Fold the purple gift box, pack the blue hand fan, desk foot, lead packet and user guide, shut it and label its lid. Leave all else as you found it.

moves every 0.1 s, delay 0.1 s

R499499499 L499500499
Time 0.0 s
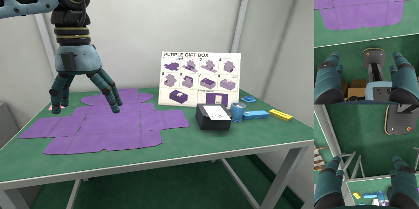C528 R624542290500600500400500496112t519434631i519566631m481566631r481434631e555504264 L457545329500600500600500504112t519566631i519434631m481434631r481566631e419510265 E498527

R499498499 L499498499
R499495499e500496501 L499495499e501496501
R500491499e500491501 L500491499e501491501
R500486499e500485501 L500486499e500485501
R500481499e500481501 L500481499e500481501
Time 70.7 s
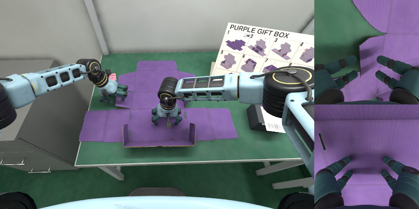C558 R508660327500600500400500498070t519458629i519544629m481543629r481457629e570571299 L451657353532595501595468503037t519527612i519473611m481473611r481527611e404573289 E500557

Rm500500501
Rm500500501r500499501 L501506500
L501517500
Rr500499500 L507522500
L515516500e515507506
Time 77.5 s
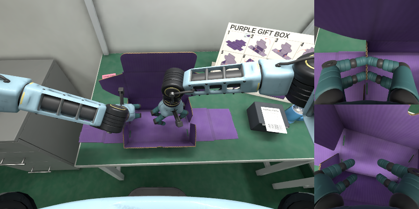C558 R509642319500600501405500470044t519469617i519529616m481529616r481471616e579561298 L466644330499580560600499503000t519505607i519495607m481493608r481507609e403559291 E500557

R510483433499481499500t500508495i500489494m500489494r500511494e517487494 Le503499502
R510496428499485499500t500498500i500503500m500503500r500497500e513496495 L500503499
R510502425499487500500t500496500i500506500m500506500r500494500e509501496 L500504499
R511511429499490500500m500508502r500492502 L500505498
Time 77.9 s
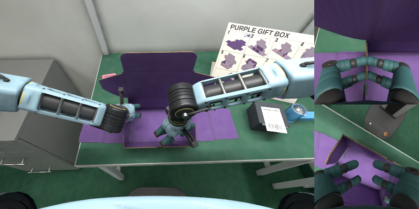C558 R513634296500600501415501447030t519476612i519521611m481521611r481479611e585556296 L466644330499580560600499503000t519505607i519495607m481494608r481507609e403559291 E500557

R512525438499492500500 L500506498
R512536453499495499500i500502500e500529497
R511541467m500501500r500499500e504540491
R505534483e506541488
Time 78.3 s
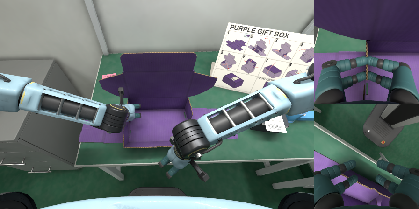C558 R517643277500600501420501440038t519473612i519527611m481527612r481473612e586561295 L466644330499580560600499503000t519505607i519495607m481494608r481507608e403559292 E500557

R497522498e503531491 L501506499
R490511509
R486505514
R484503516
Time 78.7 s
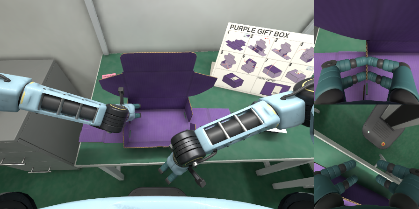C558 R516650276501600500420501439038t519473612i519527611m481527612r481473612e586572293 L466644331499580560600499503000t519505607i519495607m481494608r481507608e403559292 E500557

R484502516 L500506498
R484502516
R484503516
R489495511
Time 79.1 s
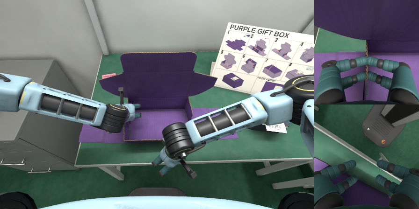C558 R510651281501600500420501440038t519473612i519527611m481527612r481473612e582573294 L466644330499580560600499503000t519505607i519495607m481494608r481507608e403559292 E500557

R499482502
R512466497500502501500 L500505498
R525455500500505501500e531472493 L500503498
R533453512500511500500
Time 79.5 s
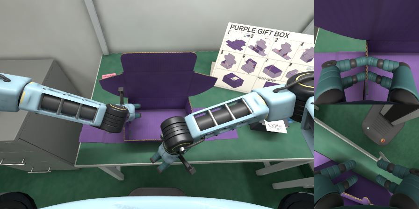C558 R510644282500600500420500440038t519473612i519527611m481527612r481473612e582571295 L466644330499580560600499503000t519505607i519495607m481494608r481507608e403559292 E500557

R537458528500516500500 L501502499
R536470543500521499500
R532483556500524499500 Lt500496499i500507496m500511490r500489489
R528493563500525499500
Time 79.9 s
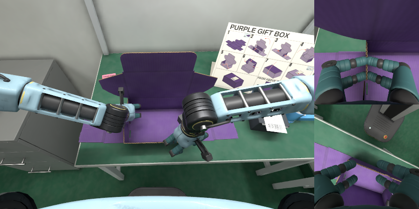C558 R522632292500600500410500456038t519473612i519527611m481527612r481473612e595562290 L466644330499580560600499503000t519505607i519495607m481494608r481507608e403559292 E500557

R526499566500526500500e509493494 L500503498
R522510562500525500500
R518525554501524500500
R511539539501518500500
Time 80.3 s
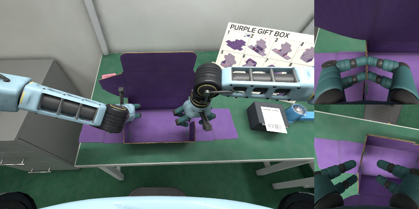C558 R530632314500600499401500484038t519473612i519527611m481527612r481473612e600559287 L466644330499580560600499503000t519505607i519494607m481494608r481507608e403559291 E500557

R506546523501511499500
R502540509
R501526501
hold
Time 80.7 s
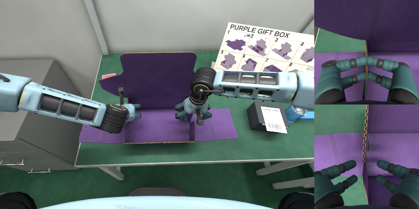C558 R532646322501600499400501497038t519473612i519527611m481527612r481473612e596565288 L466644330499580560600499503000t519505607i519494607m481494608r481507608e403559291 E500557

hold
R500500499
hold
R500501499t500503498i500497498m500497498r500503498
R501508498 Lt500498500i500506498m500509491r500490491
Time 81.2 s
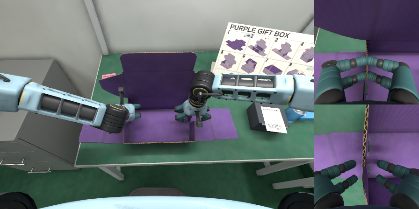C558 R532647322501600500400501497038t519473612i519527611m481527612r481473612e596566288 L466644330499580560600499503000t519505607i519494607m481494608r481507608e403559291 E500557

R501515497t500503498i500497498r500503498 Li500505498r500491491
R501516497t500503499i500497499m500497499r500503499 Lt500499500m500508492
R500512498t500504499i500496499m500497499r500503499 Li500504498r500492492
R499506499t500505500i500495500r500504499 Lt500499501i500504499
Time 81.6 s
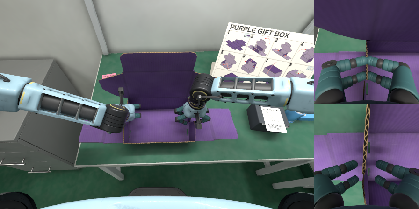C558 R533651321501600500400501497032t519476609i519524609m481524610r481476610e595568288 L466644330499580560600499503000t519505607i519495607m481493608r481507608e403559291 E500557

Rt500505500i500495500m500494499r500506499 Lm500508493
R498501499t500505500i500495500r500505500 Li500503499
R498501499t500505500i500495500m500495500r500505500
Rt500505500i500495500m500495500r500505500 L500503499
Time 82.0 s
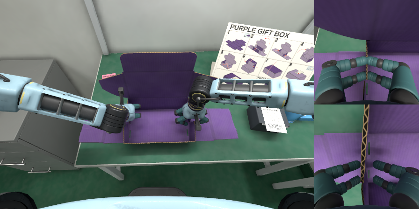C558 R532653321501600500400501497020t519482609i519519609m481519609r481481609e595569288 L466644330499580560600499503000t519505608i519495607m481493608r481507608e403559291 E500557

R498500499t500505500i500495500m500495500r500505500 Lt500500501
Rt500505500i500495500m500495500r500505500 Lm500507493
R498501499t500505500i500495500m500495500r500505500
Rt500505500i500495500m500495500r500505500
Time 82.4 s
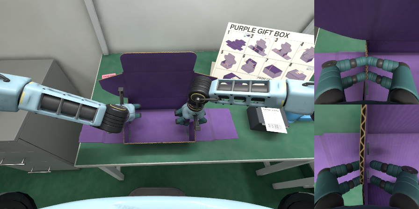C558 R532653321501600500400501497008t519489609i519513609m481514609r481486609e594569289 L466644330499580560600499503000t518505608i519495607m481493608r481507608e403559291 E500557

Rt500505500i500495500m500495500r500505500
Rt500504500i500495500m500495500r500505500
R500501500t500499500i500500499m500495500r500505500
R500503500t500501499i500498498m500499499r500501499
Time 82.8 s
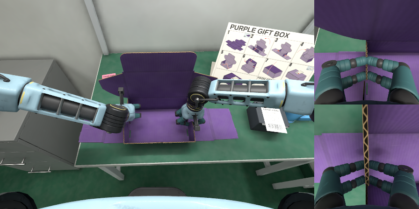C558 R531654321501600500400501497000t519493610i519509610m481509609r481491609e594569289 L466644330499580560600499503000t518505608i519495607m481493608r481507608e403559291 E500557

R500507501t500504497i500495496m500497497r500504497
R501510502t500506495i500492494m500494494r500506494
R501512504i500492495m500493495r500507495
R500513505t500505497r500506496
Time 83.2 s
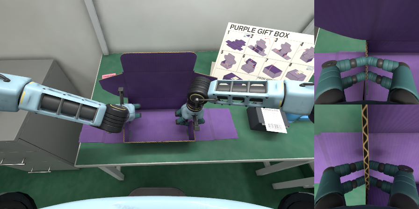C558 R531655322501600500400501497000t519494608i519508608m481507608r481493608e593570289 L466644330499580560600499503000t518505608i519495607m481493608r481507608e403559292 E500557

R500515506m500495498
R501515506r500505498
R500512505 L499503499
R494509502500500500500 L493503499
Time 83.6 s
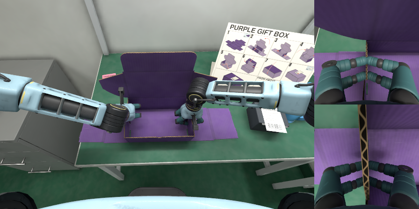C558 R531657324500600500400500497000t519494608i519508608m481507606r481493606e592571290 L466644331499580560600499503000t518505608i519495607m481493608r481507608e403559292 E500557

R486507501 L486503498
R479506500 L479503498
R477505500 L475503498t500498500i500504497r500493493
R482505499 L479503500
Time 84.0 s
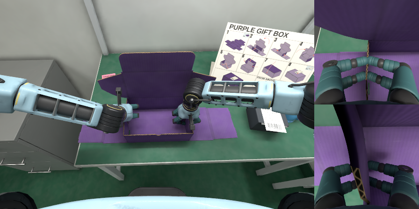C558 R527658325500600501400500497000t519494608i519508608m481507606r481493606e588572291 L463644330499580560600500502000t518507608i519496607m481493608r481507608e399558290 E500557

R490505498i500492494m500496499r500505499 L487503500
R501505498e500499500 L498503501
R509505498e505498498 L506503501
R510506499 L507503500
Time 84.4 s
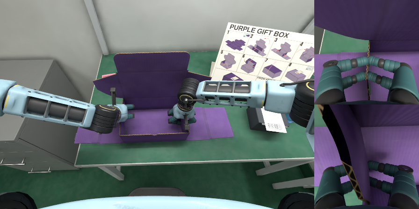C558 R524658325500600501400500497000t519494609i519508608m481507606r481493606e586573293 L459644330499580560600500502000t518508609i519496607m481493608r481507608e397558288 E500557

R507508500 L506503500
R504510500
R503511500
R503510500t500505496m500496500r500504500 Li500505496r500494495
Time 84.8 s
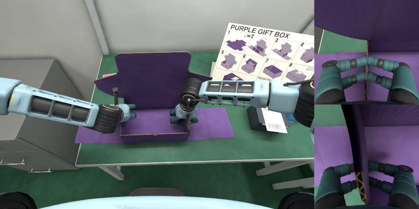C558 R527659325500600501400500497000t519494608i519508608m481507606r481493606e588572292 L461644330499580560600499503000t518506608i519495606m481493608r481507608e399558289 E500557

hold
Rt500504498i500492496m500494498r500506498
hold
hold
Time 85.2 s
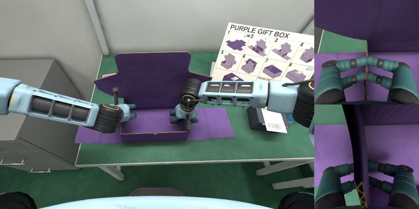C558 R527660326500600501400500497000t519494608i519508608m481507606r481494606e588573292 L461644330499580560600499503000t518506608i519495606m481493608r481507608e399558289 E500557

hold
Li500503498m500504497r500497498
Lt500501500i500501500m500500501r500499500
Lt500502500i500498500m500498500r500502500
Lt500505500i500496500m500496499r500504499
Lt500510501i500491501m500492499r500509500
Li500489503m500491500
